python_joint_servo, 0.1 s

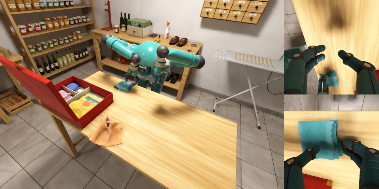R joints 149 35 -96 101 117 -85 -4, 411 20 66, 2 -22 -98, -7 97 -22, 52, tips 0 -35 145, 12 34 147, -12 34 147. L joints 138 88 -78 100 -66 107 36, 482 296 191, -1 -1 -100, 98 -17 0, 28, tips 0 23 145, 12 -22 147, -12 -22 147. Torso joints 326. Base. Camera 1203 565 714, -69 -36 -63, -50 86 5
right.servo_j([2.604, 0.606, -1.681, 1.764, 2.035, -1.490, -0.069])
right.gripper.move(0.052)
right.move_thumb(0.000, -0.035, 0.145)
right.move_index(0.012, 0.034, 0.147)
right.move_middle(-0.012, 0.034, 0.147)
left.servo_j([2.407, 1.527, -1.361, 1.741, -1.151, 1.863, 0.633])
left.gripper.move(0.028)
left.move_thumb(0.000, 0.023, 0.145)
left.move_index(0.012, -0.022, 0.147)
left.move_middle(-0.012, -0.022, 0.147)
torso.move(0.326)
base.move(0.000, 0.000, 0.000)

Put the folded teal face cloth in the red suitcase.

right.servo_j([2.597, 0.611, -1.681, 1.761, 2.038, -1.488, -0.070])
right.gripper.move(0.062)
right.move_thumb(0.000, -0.042, 0.145)
right.move_index(0.012, 0.041, 0.147)
right.move_middle(-0.012, 0.041, 0.147)
left.servo_j([2.407, 1.526, -1.361, 1.741, -1.151, 1.862, 0.635])
left.move_thumb(0.000, 0.024, 0.146)
